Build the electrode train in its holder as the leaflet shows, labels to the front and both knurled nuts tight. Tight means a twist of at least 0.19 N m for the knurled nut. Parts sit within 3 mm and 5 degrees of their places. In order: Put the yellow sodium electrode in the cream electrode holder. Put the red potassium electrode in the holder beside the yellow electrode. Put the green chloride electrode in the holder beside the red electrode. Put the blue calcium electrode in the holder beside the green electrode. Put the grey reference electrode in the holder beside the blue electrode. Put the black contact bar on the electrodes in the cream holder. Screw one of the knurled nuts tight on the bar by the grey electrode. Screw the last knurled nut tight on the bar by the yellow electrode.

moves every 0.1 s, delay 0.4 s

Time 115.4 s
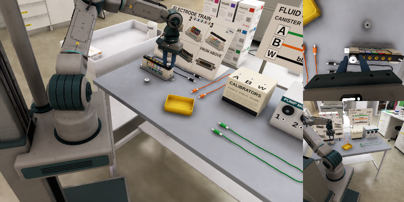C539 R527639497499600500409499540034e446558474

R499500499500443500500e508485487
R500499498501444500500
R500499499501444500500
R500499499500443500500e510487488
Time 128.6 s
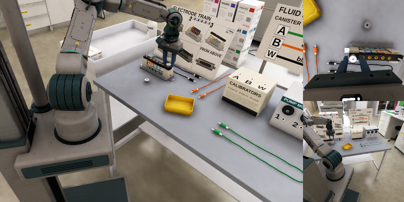C539 R526636496499600500414500552047e445558474

R483500494500447500500e495478483
R483500493500447501500e497477481
R483499493500448501500e499478480
R483499493500448500500e499478478
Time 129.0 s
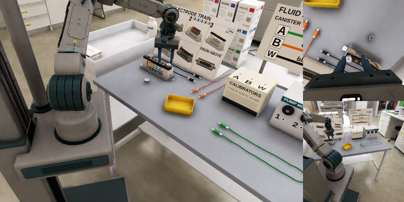C539 R521634494500600500400500494047e442548467

R483500493500447500500e500479478
R483500493500447500500
R484500494500448500500
R484500494500448500500
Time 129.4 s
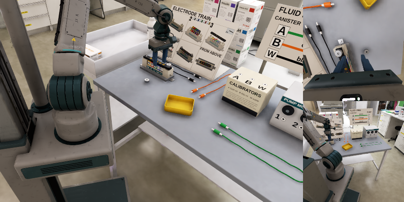C539 R514634491499600500434500425047e441539458

R483501493500447500500e504485479
R484504493500449500500e504488482
R486516494500457500500e507495492
R490527496500467500500
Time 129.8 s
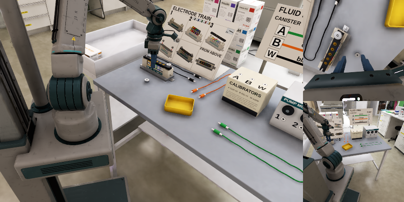C539 R506634488500600500516500401047e443530448

R494528498499481500500
R497521499499493500500
R499512499
hold
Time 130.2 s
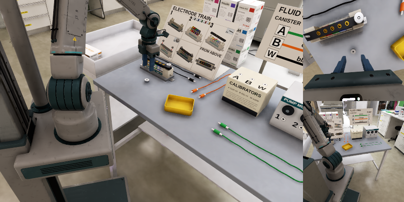C539 R501640485500600500565500424047e446527444

hold
hold
R501505500
R501511501
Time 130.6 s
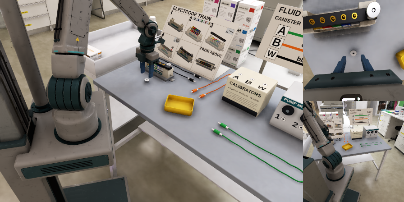C539 R500646485500600499570500429047e447529447

R501517501
R501519501501500500500
R501517500
R501513500
R500506500
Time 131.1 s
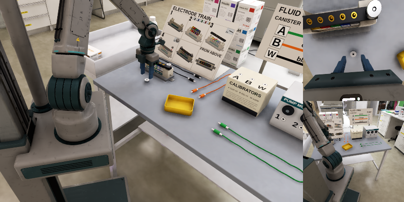C539 R501650486500600499570500429047e449531450

hold
R500500499
R500500499500500500460
R500500500500500500460
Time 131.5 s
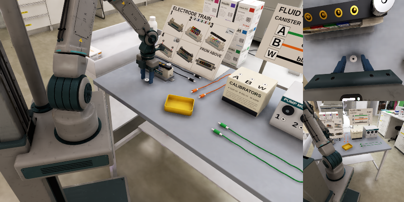C539 R501656486500600500570500429047e451534452

R500500500500500500460
R500500500500500500490
R500500500500500500490
R500500500500500500490
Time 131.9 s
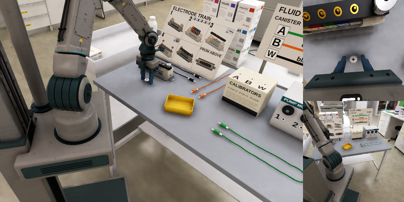C539 R501656486500600500570500429024e451534452

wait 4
R500492500
R500482500
R500467501500497500500e488488485
R500456503500493500500
R500455509500481500500
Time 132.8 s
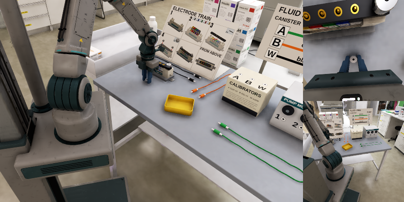C539 R501655486500600500570500429024e451533452

R500462515500468500500
R501477520500458500500
R501490522500453500500e509502502
R501497522500451500500e509505506
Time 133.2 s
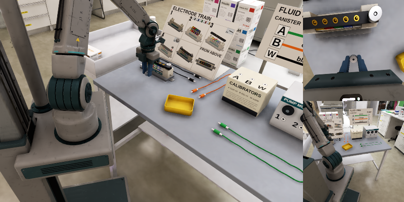C539 R501641487500600501576500435024e447527443

R500498522500450500500e511505506
R500498522500450500500e512505505
R500499522500451500500e512505505
R500499522501451500500e512506505
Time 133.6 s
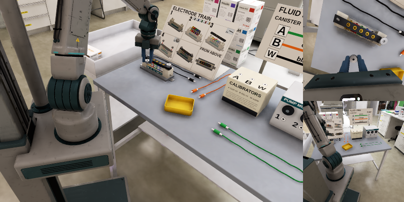C539 R501632496500600500600500502024e450527442

R500498522501450500500e512506505
R500498521501450500500e512507506
R500498522501450500500
R500498522500450500500
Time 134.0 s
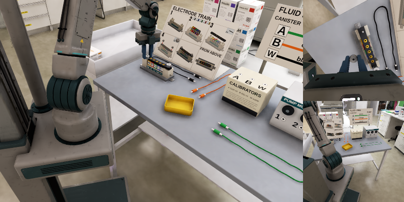C539 R501631506500600500573500569024e455529445

R500499522500451499500
R500500521501454500500
R500502518501459500500
R500505512501471500500e507508507
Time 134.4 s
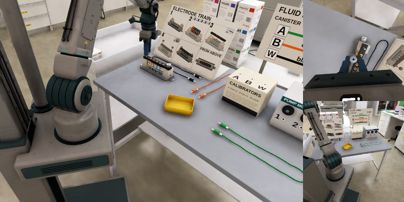C539 R500631515500600500506500600024e461533448

R499508507500483500500
R499505503500493500500
hold
hold
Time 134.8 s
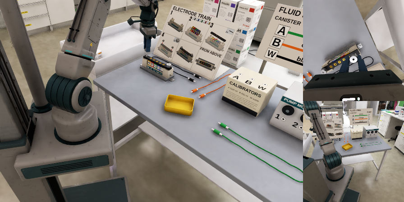C539 R500631522500600500453500588024e466536451

hold
R500503499500500500500
R500507498
R500509498
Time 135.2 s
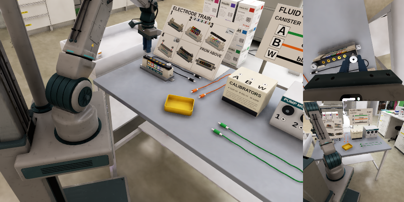C539 R500633524500600500444500583024e466537451

R500509499
R500508500
R500507500
R500504500
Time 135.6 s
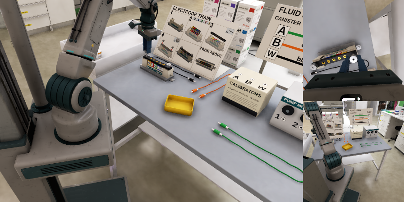C539 R500636523500600500444500583024e467538452

hold
hold
R500501500500524500500
R501501499500548501500
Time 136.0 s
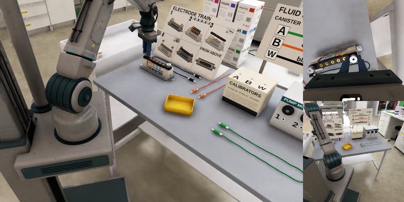C539 R500638523500600500444500583024e467539453

R501501499500557501500e485501508
R500501498500558500500
R500501498500559500500
R500501498500558500500
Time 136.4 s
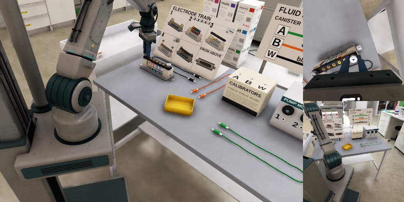C539 R500638523499600500486500599024e465539454

R500501498499558500500e483503509
R499501497499558500500
R499501497499558500500
R499501497499558501500e483506509
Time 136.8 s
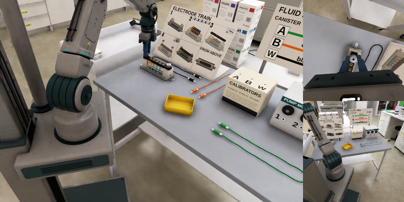C539 R500638523500600501566499575024e459539456

R498501497500558501500
R498501497499559500500
R498501498499559501500
R498501498499558501500e483510511
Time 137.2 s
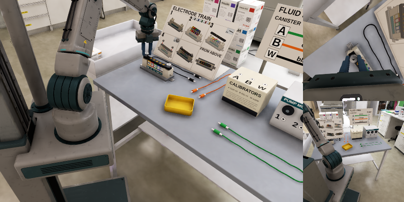C539 R500638523500600501600500509024e451541460

R498501498499558501500
R498501498500558501500
R498501499500558501500e484513510
R498501499500558501500
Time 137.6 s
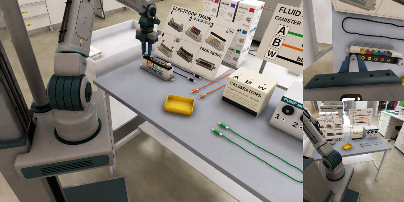C539 R499638523501600501563500423024e444544464

R498501500500558501500
R498501500500558501500
R498501500500558501500e487515511
R499501500500558501500
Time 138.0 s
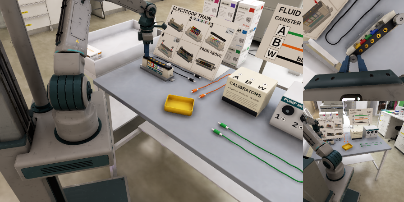C539 R499639523501600500493500400024e438549468

R499501501500558500500
R499501501500558500500e490517509
R500501501500558500500
R500501501500554500500
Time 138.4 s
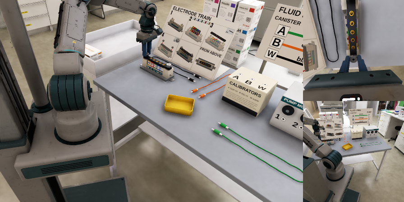C539 R499639523500600499420500441024e433555472

R500501501500534500500
R500501501500512500500
hold
hold
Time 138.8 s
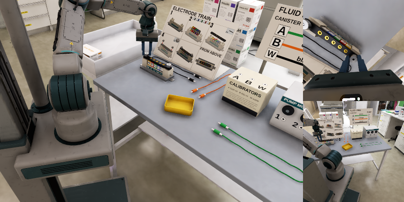C539 R499639523500600499402500521024e429561475

R499501501500500500514
R499501501500500500510e498503502
Re498503502
hold
R501500499501487500500
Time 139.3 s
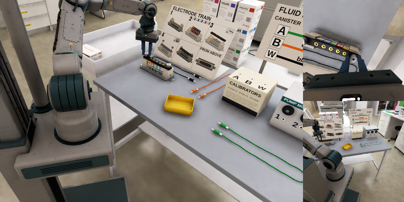C539 R499639523500600499405500531024e429562475

R500500499501464500500
R499499499500448500500e508486493
R499499499500443500500
R499499500500442500500e509487492
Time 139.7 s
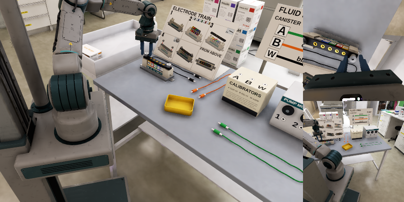C539 R499639524500600499403500525034e429562475

R500499499500442500500
R500500499500443500500
R500499499500443500500e512487492
R500499499500443500500
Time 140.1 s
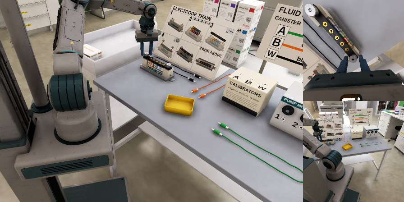C539 R499639523500600500415500447034e432555472

R499500499500442500500
R500500499500442500500e513489491
R501499499500443500500
R500500499500443500500
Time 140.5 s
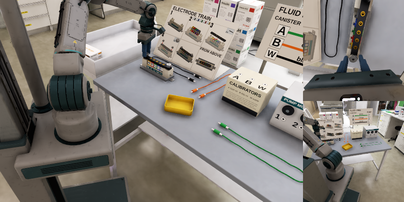C539 R499639523500600500485500401034e438550468

R501500499500443500500e514491491
R501499499500443500500
R500499500500442500500
R501499500500442500500e514494492
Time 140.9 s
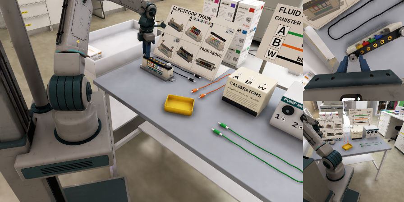C539 R499639523500600500565500424034e444545464

R501500500500443500500
R500500500500443500500
R501500500500443500500
R501500500500443500500e513496493
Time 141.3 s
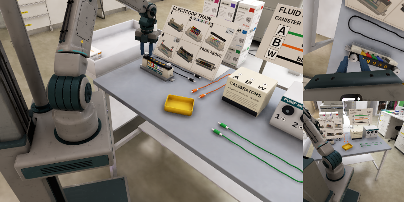C539 R500638523500600500600500500034e450542461

R500500501500443500500
R499500500500455500466
R501499499501478500500
R500499499
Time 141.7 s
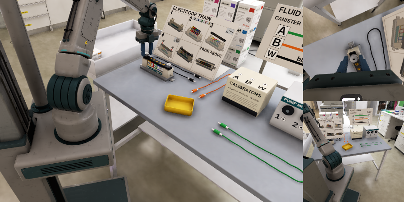C539 R500639523500600500574500567034e457540457

R500499499500500500500
R500499499500513500500
R500500499500536500500
R500500498500552500500e483503508
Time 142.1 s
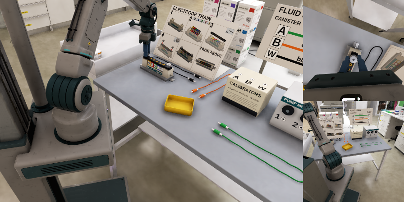C539 R500639523500600500531500595024e460539456

R500500498500557500500
R499500498499558500500
R499500498499558500500
R499500498499558500500e483506509
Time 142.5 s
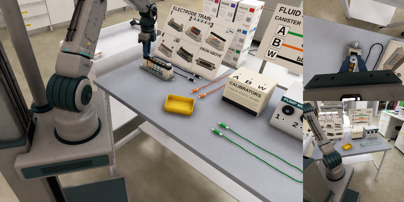C539 R500639523500600500561500579024e457540458

R499500498499558500500
R498500498500558500500
R498500498500558500500e483509510
R498500498499558501500
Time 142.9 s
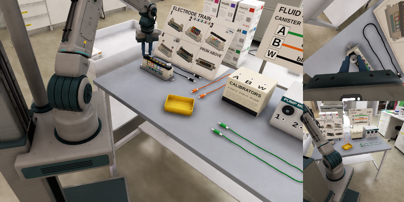C539 R500639523500600500600500507024e450542461

R498500498499558501500
R498500498500558501500e485511510
R498500499500558501500
R498500499500558501500
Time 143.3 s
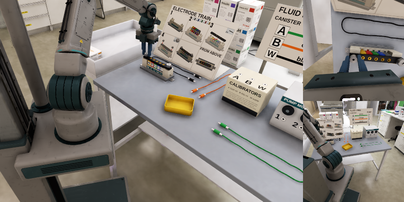C539 R499639523501600500562500422024e443545464

R498500499500558500500e486513510
R498500500500558500500
R498500500500558500500
R498500500500558500500e487515509
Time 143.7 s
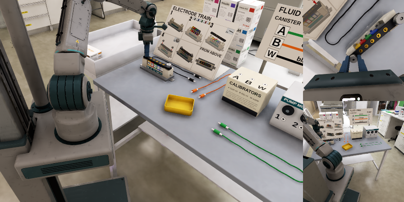C539 R499639523500600500492500400024e438550468

R498500500500558500500
R499500501500558500500
R499500501501558500500e490516509
R499500501501545500500
